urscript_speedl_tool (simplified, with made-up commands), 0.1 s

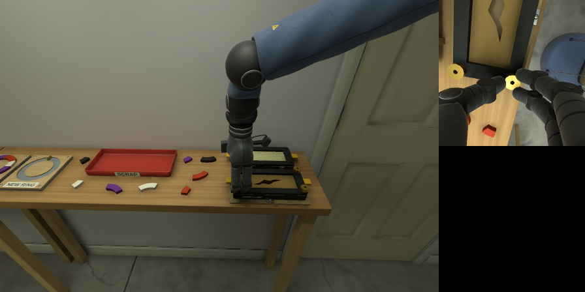R 53 462 461, 0 100 0, 11 -1 -99, 11, tips 0 -20 176, 15 15 178, -15 12 177. Base. Head 2 35. Camera 1414, 0 58 82, 100 0 0

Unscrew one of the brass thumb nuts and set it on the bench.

speedl(in_tool([0.000, 0.000, 0.000, 0.00, 0.00, -1.82]), a=5)
rq_move(255)
set_thumb([0.000, 0.000, 0.000])
set_index([0.000, 0.000, 0.000])
set_middle([0.000, 0.000, 0.000])
set_base([0.000, 0.000, 0.00])
set_head([0.00, 0.00])
